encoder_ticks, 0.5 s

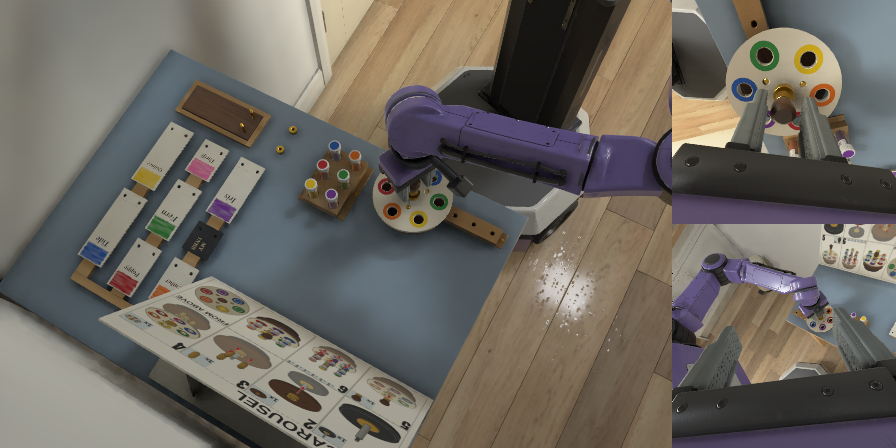R joints 144 63 85 122 121 70 -5, 356 -66 582, 24 75 -61, 83 -49 -27, 94. L joints 70 44 91 107 42 98 117, 451 139 98, 0 0 -100, 99 -13 0, 34. Torso joints 808. Camera 775 455 1137, -17 -31 -93, -75 66 -9
3682,2768,3011,3435,3420,2847,1986,94,2841,2548,3079,3271,2525,3163,3383,34,808

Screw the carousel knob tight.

3681,2768,3011,3435,3420,2847,1985,94,2836,2547,3085,3270,2520,3167,3426,22,808
